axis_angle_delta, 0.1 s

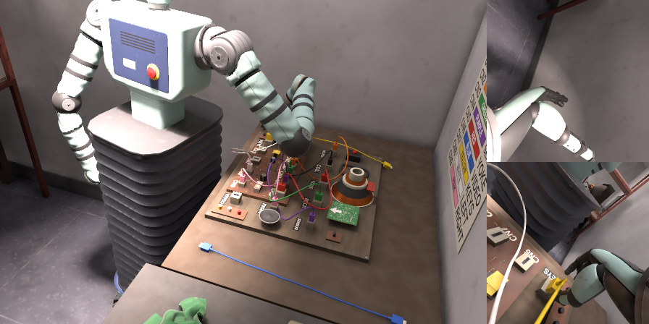R 282 -245 886, 0 0 -100, -22 97 0, 21, tips 13 16 104, 12 63 105, 5 36 59. L 52 303 710, 94 1 35, -27 -61 74, 81, tips 13 10 103, 18 -89 104, 3 -90 105. Base. Camera -846 -863 1613, 69 45 -56, 57 -82 4

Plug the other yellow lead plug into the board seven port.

right position: 0.2 -0.1 5.4; rotation: 0.24 0.77 0.59 0.1; gripper: 2.1; thumb: 0.0 0.0 0.0; index: 0.1 -0.1 0.0; middle: 0.0 0.0 0.3
left position: 0.0 0.0 0.0; rotation: 0.61 -0.79 -0.06 0.1; thumb: 0.0 0.0 0.0; index: 0.0 0.0 0.0; middle: 0.0 0.0 0.0
base: 0.0 0.0 0.0
